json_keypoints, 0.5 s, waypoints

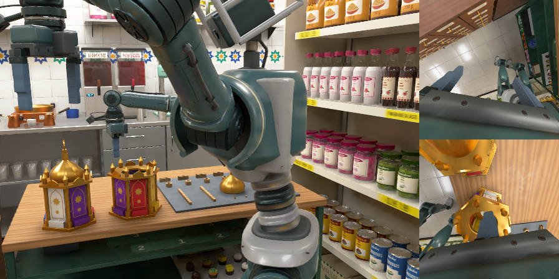R 602 -293 223, 0 0 -100, 68 -74 0, 0. L 305 359 484, 0 0 -100, 0 -100 0, 110. Base. Camera -164 897 538, 31 -93 -19, -95 -32 -1
{"right": {"points": [601.2, -293.5, 342.7, 594.8, -286.0, 222.7, 608.3, -300.7, 222.7]}, "left": {"points": [305.2, 359.2, 604.4, 305.2, 294.3, 484.3, 305.1, 424.3, 484.4]}, "base": [0.0, 0.0, 0.000]}

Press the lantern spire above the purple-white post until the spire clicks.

{"right": {"points": [594.6, -255.3, 328.5, 587.9, -247.8, 208.5, 601.4, -262.5, 208.5]}, "left": {"points": [305.2, 359.3, 604.0, 305.3, 294.3, 484.0, 305.2, 424.3, 484.0]}, "base": [0.1, -0.1, 0.000]}
